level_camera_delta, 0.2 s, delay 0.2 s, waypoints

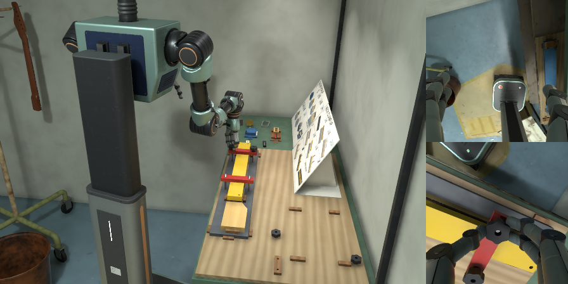R 90 824 1717, 0 100 0, -31 0 95, 25, tips 0 -22 145, 12 21 146, -12 21 146. L -234 648 1963, 0 100 0, 91 0 -41, 126, tips 0 75 145, 12 -74 147, -12 -74 147. Base. Camera 936, 0 42 91, 100 0 0

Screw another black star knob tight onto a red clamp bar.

R498500500500607499486t500520492i500484495m500484495 L500499499500500500500 B500500500
